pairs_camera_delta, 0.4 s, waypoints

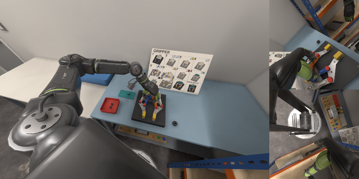R 201 613 355, 18 97 16, -23 -12 97, 96, tips 15 -12 123, 21 106 124, 4 106 125, -13 107 122, -28 104 102. L 96 62 576, 1 65 76, -91 -31 27, 39, tips 15 -20 124, 23 -74 125, 7 -73 125, -10 -41 66, -22 -40 59. Base. Head 33 49. Camera 1425, 0 -65 -76

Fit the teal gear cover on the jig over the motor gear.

R: position x=-1 y=+0 z=+0 rotation rx=+0.0 ry=+0.1 rz=-0.1 | L: position x=-86 y=-50 z=+43 rotation rx=-0.5 ry=-24.9 rz=-29.1 grip=+1 thumb thumb_x=+0 thumb_y=+0 thumb_z=+0 index index_x=+0 index_y=+0 index_z=+0 middle middle_x=+0 middle_y=+0 middle_z=+0 ring ring_x=+0 ring_y=+0 ring_z=+0 little little_x=+1 little_y=+1 little_z=+1 | base forward=+0 left=+0 turn_left=+0.0 | head pan=-0.1 tilt=+0.0
